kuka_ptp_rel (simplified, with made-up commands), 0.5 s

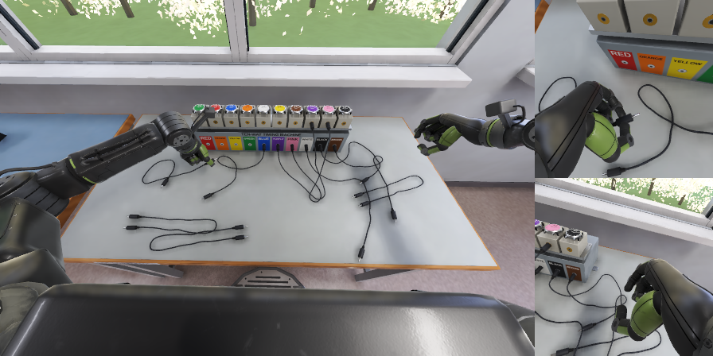R joints 111 93 -111 106 93 -43 29, 470 -413 191, 14 40 -90, 98 -17 8, 13, tips 17 27 106, 17 67 108, 6 43 74, -10 40 66, -21 39 60. L joints 61 51 -69 108 54 -84 101, 489 210 58, -10 -39 -92, -70 -62 34, 2, tips 18 -35 106, 19 -57 107, 6 -45 62, -10 -43 56, -22 -42 51. Torso joints 448. Base. Head 1 56. Camera 94 0 555, 56 1 -83, 2 -100 0

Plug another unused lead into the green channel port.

R: PTP_REL {A1 -0.03, A2 0.04, A3 -0.03, A4 0.05, A5 -0.04, A6 0.07, A7 0.01}
R: GRIP(13.4)
L: PTP_REL {A1 0.53, A2 -12.67, A3 0.21, A4 -6.31, A5 -1.95, A6 -9.93, A7 23.50}
L: GRIP(0.4)
